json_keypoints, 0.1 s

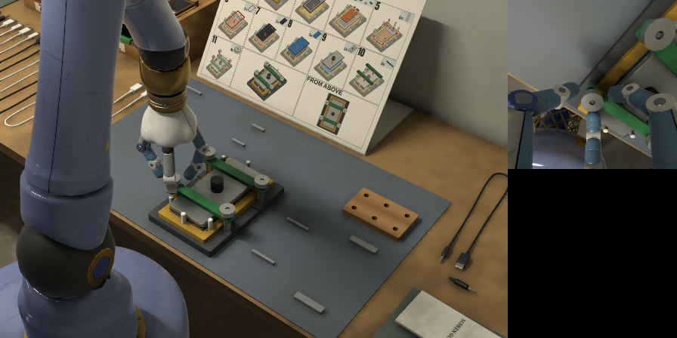R 368 134 65, 0 0 -100, 17 -99 0, 35, tips 0 -25 146, 19 18 145, -21 14 146. Base. Camera -268 -530 865, 60 47 -65, 63 -78 2
{"arm": {"points": [368.1, 134.6, 185.5, 363.8, 161.3, 65.4, 373.0, 107.2, 65.5], "thumb": [0.0, -24.9, 145.9], "index": [19.4, 17.6, 145.5], "middle": [-21.0, 13.9, 146.3]}, "base": [0.0, 0.0, 0.000]}

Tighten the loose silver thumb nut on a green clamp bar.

{"arm": {"points": [368.3, 134.7, 188.7, 363.7, 162.0, 68.7, 373.2, 106.7, 68.8], "thumb": [0.0, -25.8, 146.9], "index": [22.1, 13.5, 146.6], "middle": [-22.5, 13.4, 146.3]}, "base": [0.0, -0.1, 0.000]}
